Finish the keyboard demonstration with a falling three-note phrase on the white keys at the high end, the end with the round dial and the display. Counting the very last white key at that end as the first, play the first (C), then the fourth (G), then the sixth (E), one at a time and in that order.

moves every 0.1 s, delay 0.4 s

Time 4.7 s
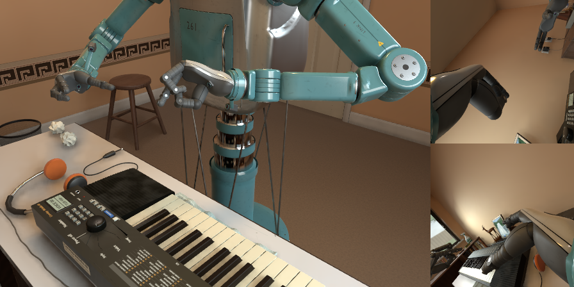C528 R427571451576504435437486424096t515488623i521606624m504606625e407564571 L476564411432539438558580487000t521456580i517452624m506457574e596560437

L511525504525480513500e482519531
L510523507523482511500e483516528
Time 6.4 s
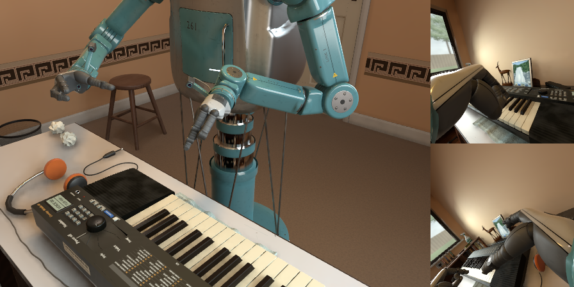C528 R427571451576504435437486424096t515488623i521606624m504606625e407564571 L487588413450568446482552583000t521456580i517452624m506457574e578583469

L488530492498505495500e494501488
L491531495498504496500
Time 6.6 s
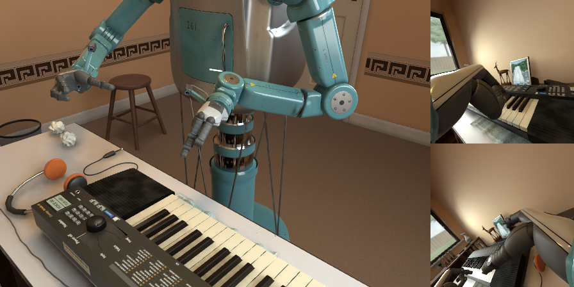C528 R427571451576504435437486424096t515488623i521606624m504606625e407564571 L485593412452569446486555583000t521456580i517452624m506457574e577583469

L494531497499503497500
L497528499
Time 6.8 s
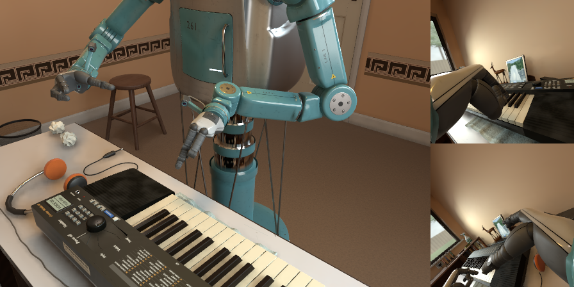C528 R427571451576504435437486424096t515488623i521606624m504606625e407564571 L482599410452570447492556582000t521456580i517452624m506457574e576583467

L499523500
L500514500
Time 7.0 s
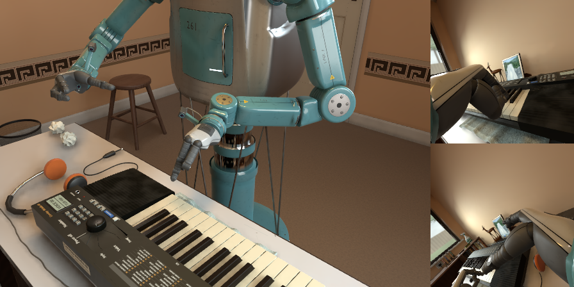C528 R427571451576504435437486424096t515488623i521606624m504606625e407564571 L480605408453571448497558581000t521456580i517452624m506457574e575584464

L500504500
L500491500
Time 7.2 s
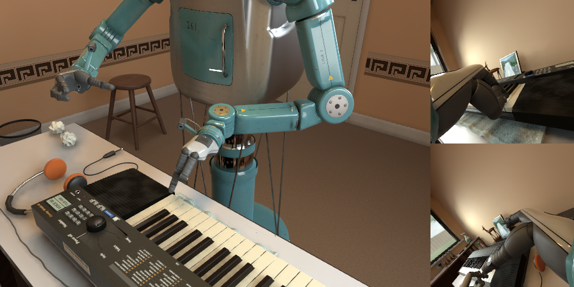C528 R427571451576504435437486424096t515488623i521606624m504606625e407564571 L479612408453572448500559581000t521456580i517452624m506457574e573584463

L502481499
L511479491i500501500e513494490
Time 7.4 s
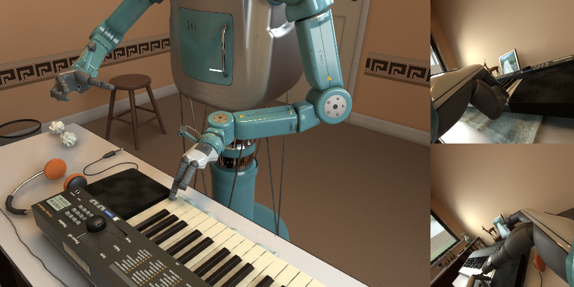C528 R427571451576504435437486424096t515488623i521606624m504606625e407564571 L479616408453572448500559581000t521456580i517452625m506457574e572584464

L520483481i500501500
L527491474i500501500
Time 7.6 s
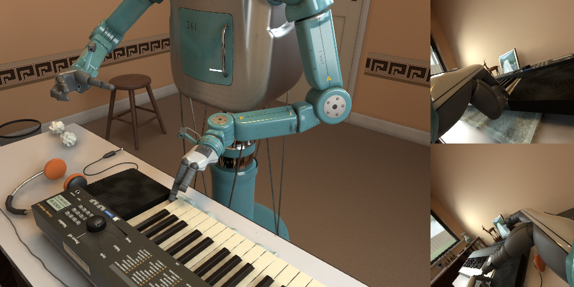C528 R427571451576504435437486424096t515488623i521606624m504606625e407564571 L478616408453572448500558581000t521456580i517452625m506457574e572584464

L528499474i500499500
L520508482i500499500
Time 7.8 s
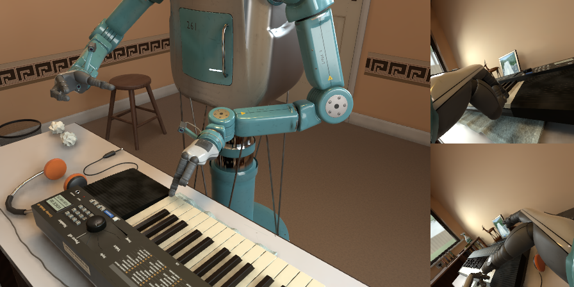C528 R427571451576504435437486424096t515488623i521606624m504606625e407564571 L479611408453572449500558581000t521456580i517452625m506457574e573584464

L510515491
L503519497i500498501
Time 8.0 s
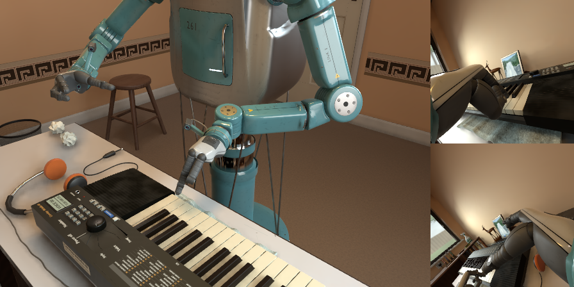C528 R427571451576504435437486424096t515488623i521606624m504606625e407564571 L484608403453572449500558581000t521456580i517453624m506457574e577582461

L501518499i500498501e496502500
L500512500
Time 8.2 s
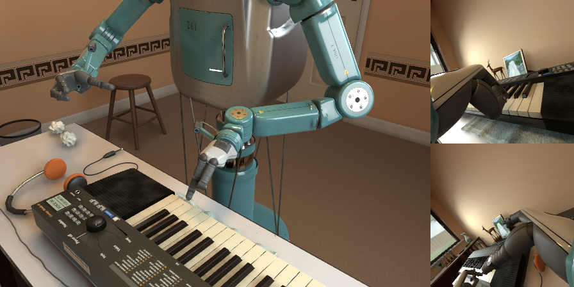C528 R427571451576504435437486424096t515488623i521606624m504606625e407564571 L490609397453572448500558581000t521456580i518454624m506457574e582579458

L500504500
L500491500i499499500
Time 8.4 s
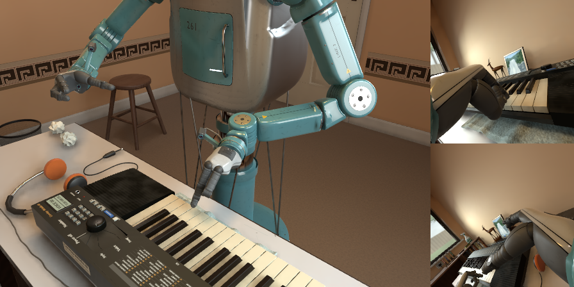C528 R427571451576504435437486424096t515488623i521606624m504606625e407564571 L491612396453572448500558581000t521456580i518454624m506457574e584578457

L502481498
L513481488
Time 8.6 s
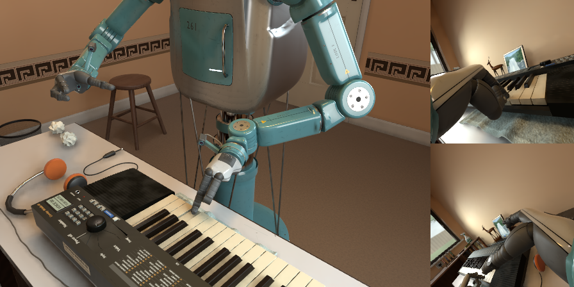C528 R427571451576504435437486424096t515488623i521606624m504606625e407564571 L491616396453572448500558581000t521456580i518453624m506457574e583579458

L523486479
L521498480i500498501
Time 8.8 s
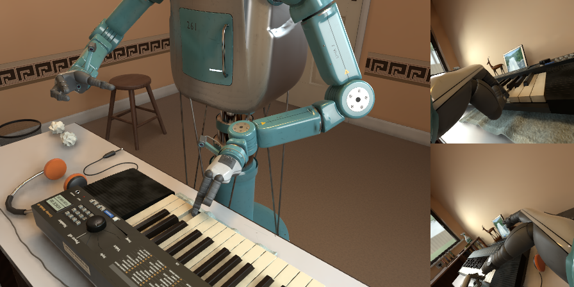C528 R427571451576504435437486424096t515488623i521606624m504606625e407564571 L491616396453572448500558581000t521456580i518453624m506457574e583579457

L513510488e507494494
L506518495e499500499
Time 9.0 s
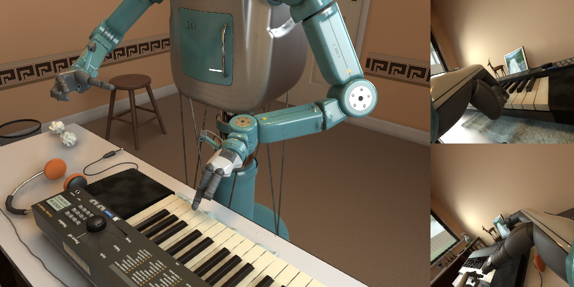C528 R427571451576504435437486424096t515488623i521606624m504606625e407564571 L492612395453572448500558581000t521456580i518454624m506457574e584578457

L501520498
L500513500
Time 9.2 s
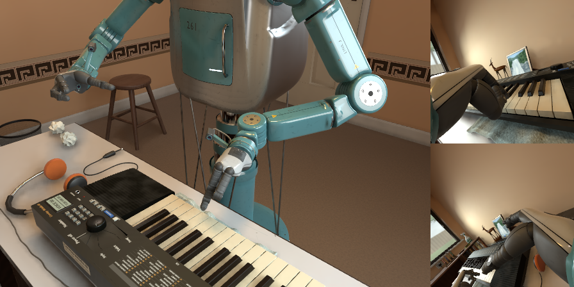C528 R427571451576504435437486424096t515488623i521606624m504606625e407564571 L497609390453572448500558581000t521456580i518454624m506457574e588575454

hold
hold
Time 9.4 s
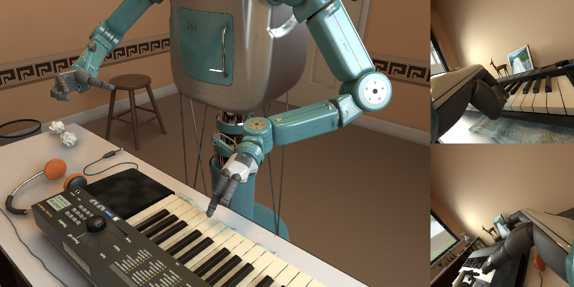C528 R427571451576504435437486424096t515488623i521606624m504606625e407564571 L500612389453572448500558581000t521456580i518453624m506457574e590574453

Li499499500
hold
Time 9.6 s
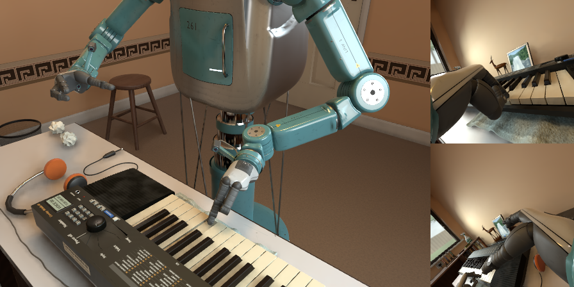C528 R427571451576504435437486424096t515488623i521606624m504606625e407564571 L500616388453572448500558581000t521456580i518453624m506457574e589574454

L500494500
L500482500
L502468502499500501500
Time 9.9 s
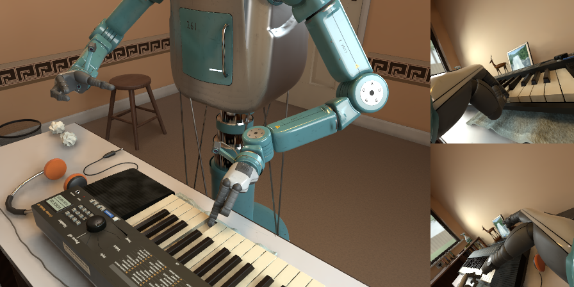C528 R427571451576504435437486424096t515488623i521606624m504606625e407564571 L500616388453572448500558581000t521456580i518452625m506457574e588575454

L505457505496500503500e516487495
L510453511495500505500i500498501
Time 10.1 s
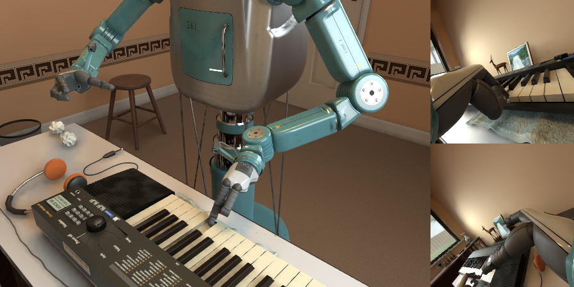C528 R427571451576504435437486424096t515488623i521606624m504606625e407564571 L500616388453572448500558581000t521456580i517453624m506457574e588575454

L514453515493500506500
L516458518493500505500
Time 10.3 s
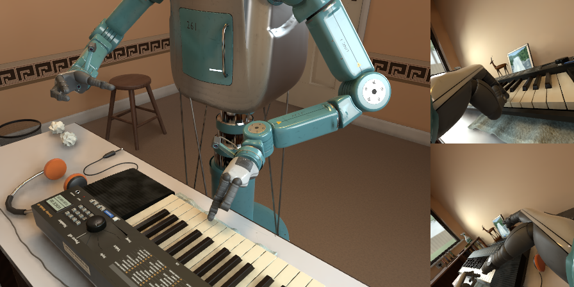C528 R427571451576504435437486424096t515488623i521606624m504606625e407564571 L500612389453572448500558581000t521456580i517454624m506457574e589574454

L515466516495500504500e520483506
L511478511497500503500e514487503
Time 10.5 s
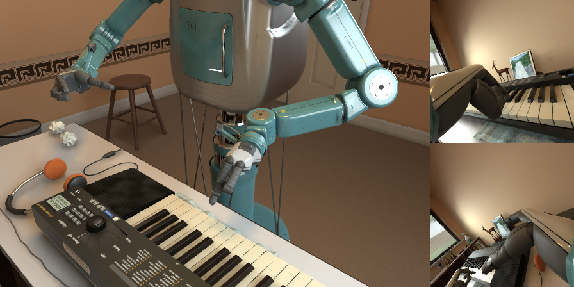C528 R427571451576504436437486424096t515488623i521606624m504606625e407564571 L501602390451569446498561579000t521456580i517454624m506457574e593571453

L505491505498500502500e506494501
hold
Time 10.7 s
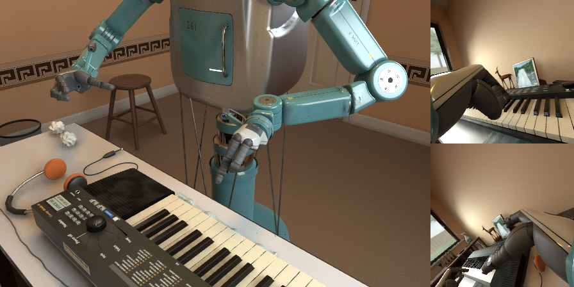C528 R427571451576504436437486424096t515488623i521606624m504606625e407564571 L504592393449564443496564577000t521456580i517452625m506457574e598568454

hold
L500500500
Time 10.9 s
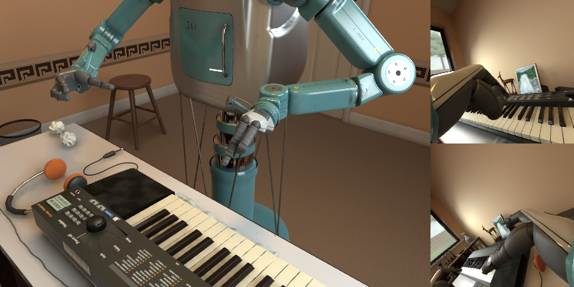C528 R427571451576504436437486424096t515488623i521606624m504606625e407564571 L507585397447561442494566575000t521456580i517452625m506457574e602564455

hold
Lt500500508i499492502m500500504
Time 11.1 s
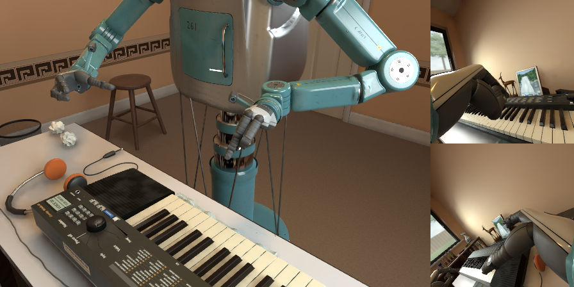C528 R427571451576504436437486424096t515488623i521606624m504606625e407564571 L508584397446560441494567574000t521456580i517452625m506457574e604562455

Lt498507527i499478504m499497520
Lt496530542i501458503m498477542
Lt495553532i503452497m498445543
Lt497547514i505467495m499448527
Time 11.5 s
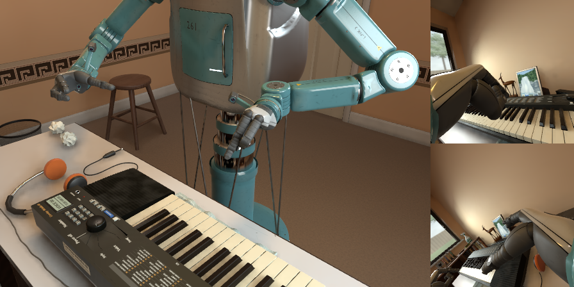C528 R427571451576504435437486424096t515488623i521606624m504606625e407564571 L508584397446560441493567574000t521456580i517452625m506457574e604562455

Lt499527500i503483496m500466507
Lm500483500
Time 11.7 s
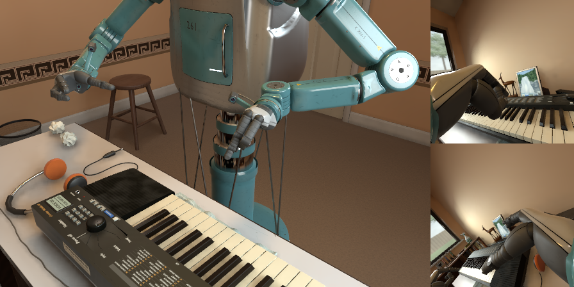C528 R427571451576504435437486424096t515488623i521606624m504606625e407564571 L508584397446560441493567574000t520457591i517443627m506457582e604562455

Lt500504499
hold
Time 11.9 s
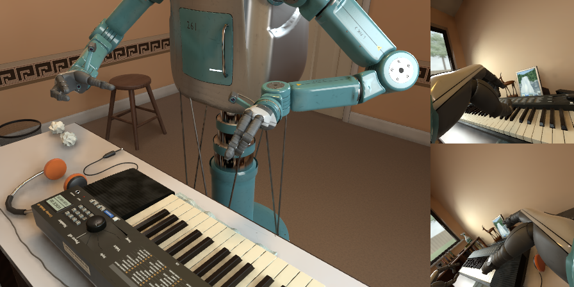C528 R427571451576504435437486424096t515488623i521606624m504606625e407564571 L508584397446560441493567574047t517484623i518411628m504433618e604562455

hold
hold
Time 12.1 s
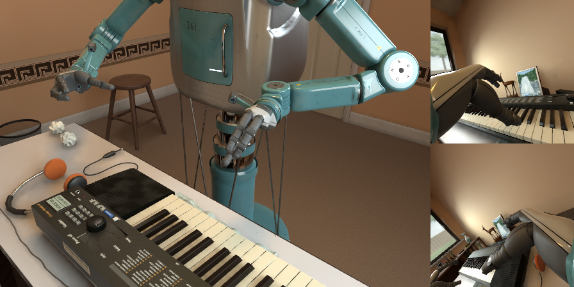C528 R427571451576504435437486424096t515488623i521606624m504606625e407564571 L508584397446560441493567574094t516508624i521396624m504403626e604562455

hold
hold
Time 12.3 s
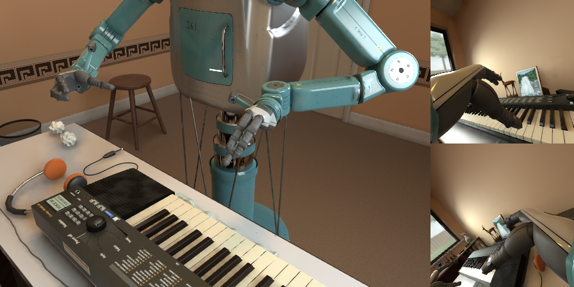C528 R427571451576504435437486424096t515488623i521606624m504606625e407564571 L508584397446560441493567574096t516511623i521394624m504395625e604562455

hold
hold
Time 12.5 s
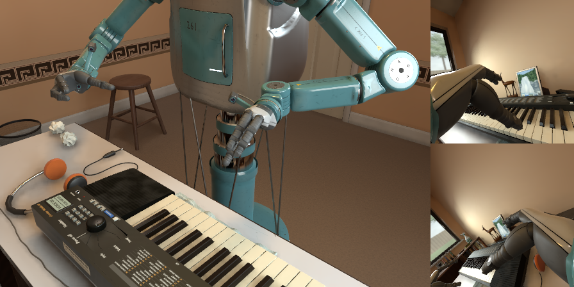C528 R427571451576504435437486424096t515488623i521606624m504606625e407564571 L508584397446560441493567574096t515512623i521394624m504394625e604562455

hold
hold
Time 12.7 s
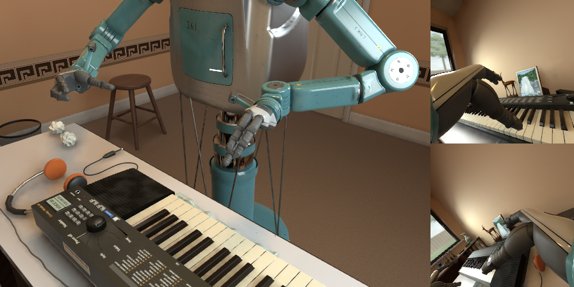C528 R427571451576504435437486424096t515488623i521606624m504606625e407564571 L508584397446560441493567574096t515512623i521394624m504394625e604562455

hold
hold
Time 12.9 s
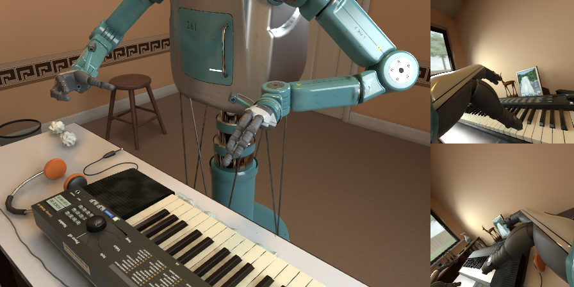C528 R427571451576504435437486424096t515488623i521606624m504606625e407564571 L508584397446560441493567574096t515512623i521394624m504394625e604562455

hold
hold
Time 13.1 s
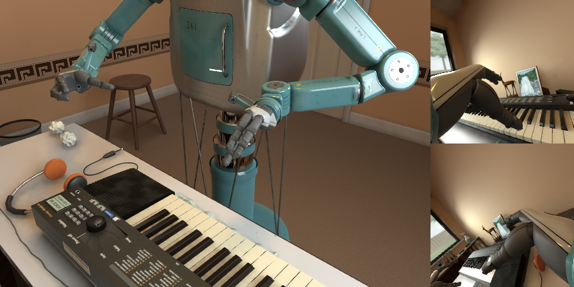C528 R427571451576504435437486424096t515488623i521606624m504606625e407564571 L508584397446560441493567574096t515512623i521394624m504394625e604562455

done
